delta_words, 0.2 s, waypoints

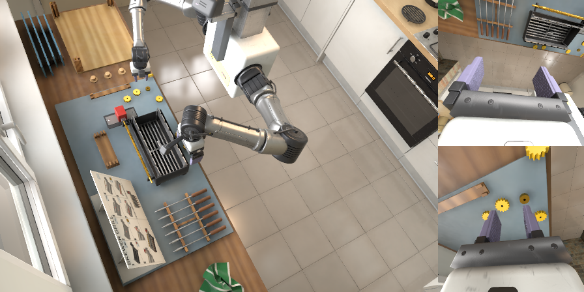R -175 1520 1196, 0 100 0, 96 0 29, 44. L 67 1063 558, 0 100 0, -47 0 89, 94. Base. Camera 2454, 14 87 47, 99 -16 0

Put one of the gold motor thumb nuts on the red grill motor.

R right 30 down 30 ccw 8 L right 0 B500500500
